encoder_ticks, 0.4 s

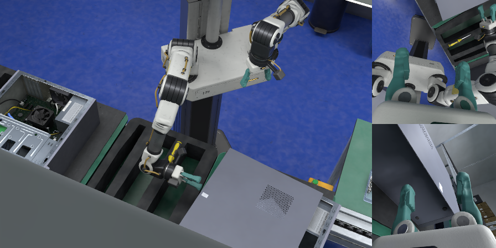R joints 26 66 -14 99 -73 -99 -59, 498 -282 1033, 71 70 2, 14 -17 97, 65. L joints 6 31 72 59 150 -108 -127, 398 -62 1392, 0 0 -100, 0 -100 0, 72. Torso joints 785. Camera 1286 -686 2534, -55 24 -80, 36 93 3
2344,2795,1893,3174,1220,926,1381,65,2112,2395,2865,2722,3749,821,607,72,785

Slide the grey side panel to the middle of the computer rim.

2360,2755,1935,3270,1264,972,1606,65,2111,2396,2864,2720,3749,821,607,72,785
